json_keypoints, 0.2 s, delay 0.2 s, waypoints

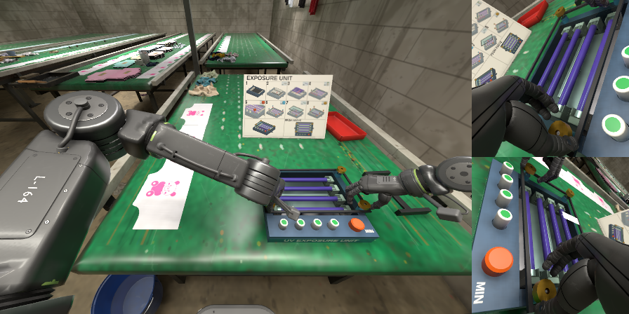R 383 -360 71, 0 0 -100, 58 82 0, 37, tips 5 11 104, 20 60 105, 5 60 105, -8 34 55, -18 33 50. L 391 -109 73, 0 0 -100, -82 58 0, 36, tips 21 -11 105, 20 -60 105, 5 -60 105, -8 -34 55, -18 -33 50. Base. Head 0 42. Camera 135 -5 475, 74 0 -67, 0 -100 0
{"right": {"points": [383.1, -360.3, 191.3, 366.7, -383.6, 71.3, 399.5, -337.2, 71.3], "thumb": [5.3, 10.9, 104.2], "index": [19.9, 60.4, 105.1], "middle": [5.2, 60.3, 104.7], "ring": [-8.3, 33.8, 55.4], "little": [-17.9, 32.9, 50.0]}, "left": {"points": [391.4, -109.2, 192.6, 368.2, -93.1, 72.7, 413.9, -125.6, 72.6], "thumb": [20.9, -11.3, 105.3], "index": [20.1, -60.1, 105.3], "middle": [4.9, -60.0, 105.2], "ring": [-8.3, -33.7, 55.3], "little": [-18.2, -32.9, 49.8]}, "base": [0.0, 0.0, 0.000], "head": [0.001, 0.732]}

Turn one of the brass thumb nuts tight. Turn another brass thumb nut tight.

{"right": {"points": [366.6, -379.1, 192.2, 352.6, -398.8, 72.2, 380.9, -359.6, 72.2], "thumb": [13.7, 19.0, 104.4], "index": [19.3, 59.6, 104.7], "middle": [5.2, 60.5, 104.7], "little": [-17.7, 32.9, 50.1]}, "left": {"points": [372.3, -89.5, 192.4, 352.9, -75.3, 72.4, 391.8, -103.5, 72.4], "thumb": [10.8, -20.0, 104.4], "index": [19.9, -58.8, 105.1], "middle": [5.0, -60.6, 105.2], "ring": [-8.3, -33.8, 55.7], "little": [-18.0, -32.5, 49.9]}, "base": [0.3, 0.2, 0.001], "head": [-0.002, 0.732]}
